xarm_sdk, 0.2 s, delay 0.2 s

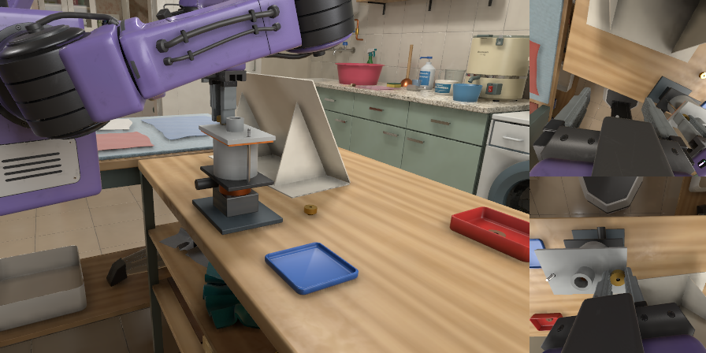R 422 -60 193, 0 0 -100, 8 100 0, 26. L 489 145 259, 0 0 -100, 0 -100 0, 94. Base. Camera -65 -711 328, 65 70 -31, 74 -68 2
right.set_servo_cartesian([421.7, -59.8, 193.5, 179.9, 0.2, 175.3])
right.set_gripper_position(231)
left.set_servo_cartesian([489.3, 145.3, 259.3, -180.0, 0.0, 0.0])
left.set_gripper_position(850)
base.move(0.0, 0.0, 0.0)

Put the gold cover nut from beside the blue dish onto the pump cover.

right.set_servo_cartesian([421.8, -59.8, 192.3, 179.9, 0.0, 111.0])
right.set_gripper_position(0)
left.set_servo_cartesian([489.8, 145.4, 258.9, -180.0, 0.0, 0.0])
